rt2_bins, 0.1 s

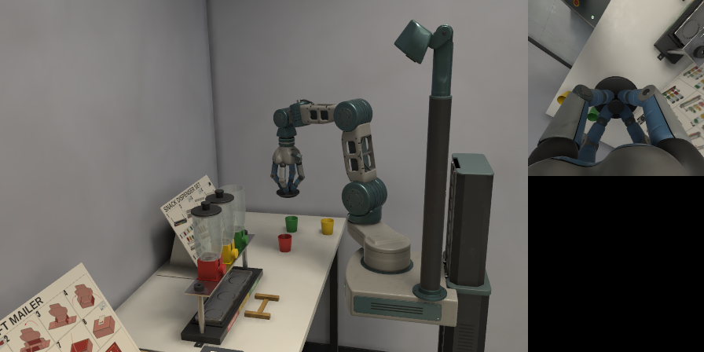R 436 -305 279, 0 0 -100, 99 -12 0, 17, tips 0 -18 157, 18 0 157, 0 18 157, -18 0 156. Base. Camera 12 1473 851, 27 -92 -28, -96 -27 -4

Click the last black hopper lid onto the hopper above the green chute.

0 134 143 139 129 128 140 252 128 128 128 128 128 128 128 128 128 128 128 128 128 128 128
